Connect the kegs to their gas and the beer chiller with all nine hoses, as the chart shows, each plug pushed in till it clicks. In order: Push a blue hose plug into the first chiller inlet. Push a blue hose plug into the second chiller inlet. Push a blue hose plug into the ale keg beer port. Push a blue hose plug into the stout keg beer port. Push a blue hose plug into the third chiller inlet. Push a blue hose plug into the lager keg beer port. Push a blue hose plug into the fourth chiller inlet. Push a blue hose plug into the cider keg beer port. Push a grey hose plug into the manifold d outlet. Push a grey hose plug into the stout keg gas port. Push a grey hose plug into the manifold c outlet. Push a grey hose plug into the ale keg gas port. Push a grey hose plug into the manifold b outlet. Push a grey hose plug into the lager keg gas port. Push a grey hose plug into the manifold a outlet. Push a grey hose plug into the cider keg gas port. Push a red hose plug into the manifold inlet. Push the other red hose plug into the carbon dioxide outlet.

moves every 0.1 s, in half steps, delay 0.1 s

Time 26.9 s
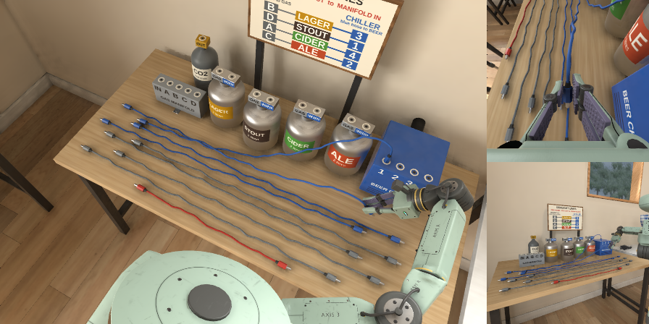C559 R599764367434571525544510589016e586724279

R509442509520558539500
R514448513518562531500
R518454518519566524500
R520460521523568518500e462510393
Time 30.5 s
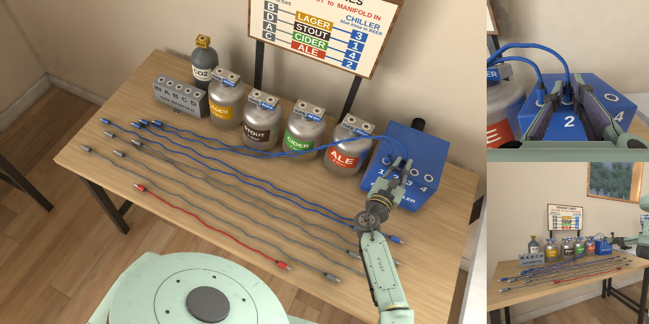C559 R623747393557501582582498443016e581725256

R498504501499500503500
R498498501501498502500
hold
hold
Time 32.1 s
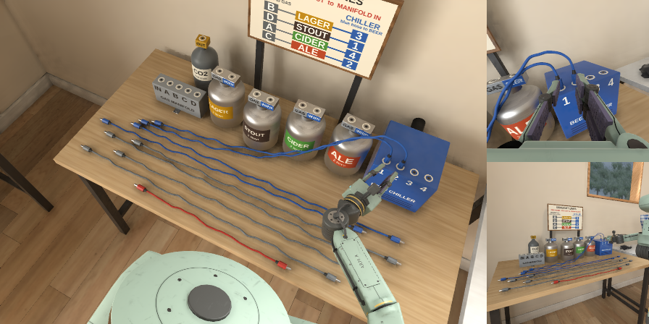C559 R604744383572513568564526427028e578716255

R386498510504522555500
R379502523500514552500
R374508532497508551500
R376514540494504548500e510492610
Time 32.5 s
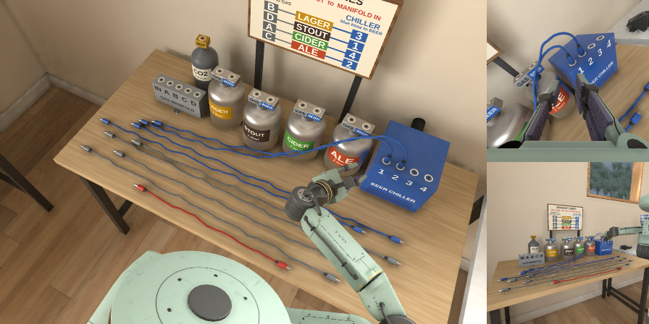C559 R578743385571541557535549420028e584716277

R373516546493500547500e500492617
R377518550491498543500e488484615
R377522553488498542500e480482614
R380524556486500539500e473488618
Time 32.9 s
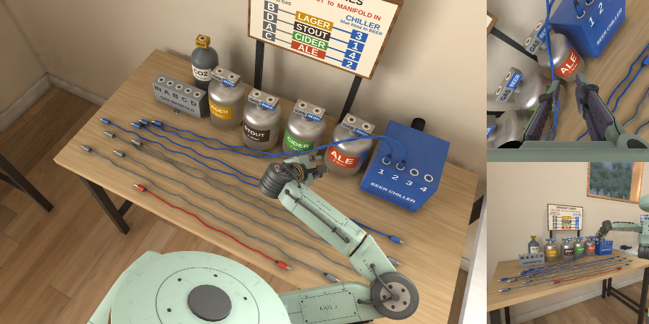C559 R552746394554565553518553417028e582713301

R377524558484502538500e466498626
R382526559482504534500e460506622
R384528558482504534500e451512618
R384534563479508533500e444518617
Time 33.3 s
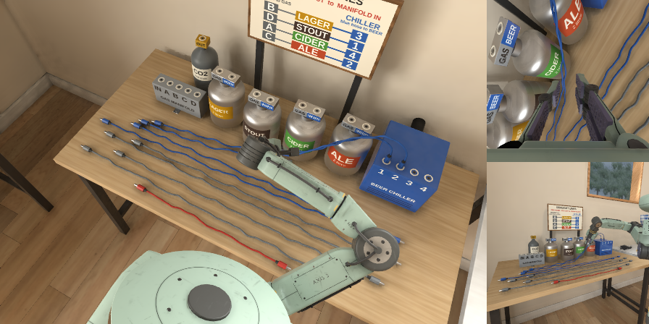C559 R530751404539581545505547412028e576713320

R387536565479512533500e437522612
R396542565476514533500e432528603
R402550567475518534500
R420560562471522531500
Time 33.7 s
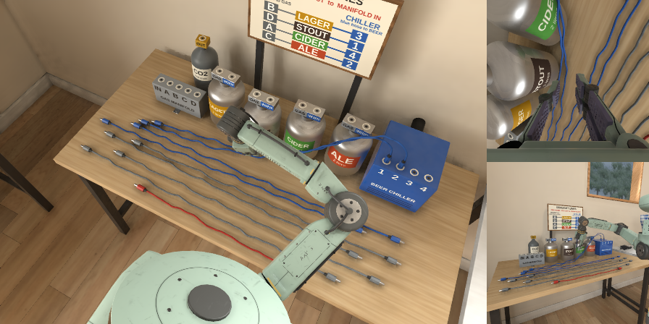C559 R504759419518595525486528405028e559719348

R441564556472524528500
R469562543474522525500
R489552531478520518500
R501532515489512510500
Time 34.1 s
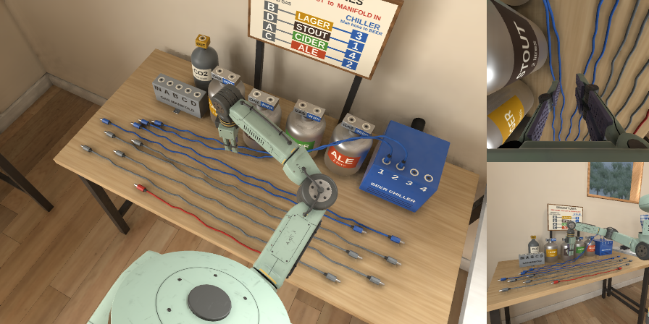C559 R493772429503600503468504406028e548729360

hold
hold
R500498500500500500500
R500500500
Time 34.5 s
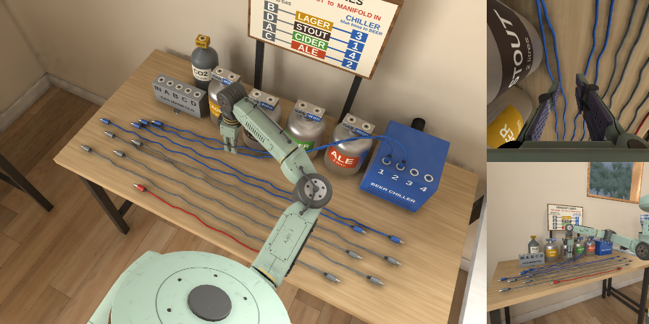C559 R494775430500600500464500407028e548731360

hold
hold
B500503500
B500507500
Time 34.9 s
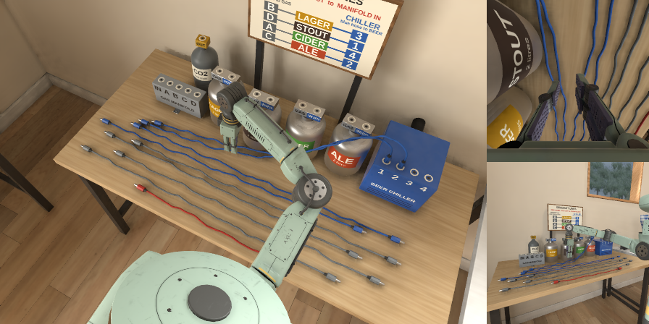C559 R494775430500600500464500407028e548731360

B500512500
B499516500
B499521500
B499525500
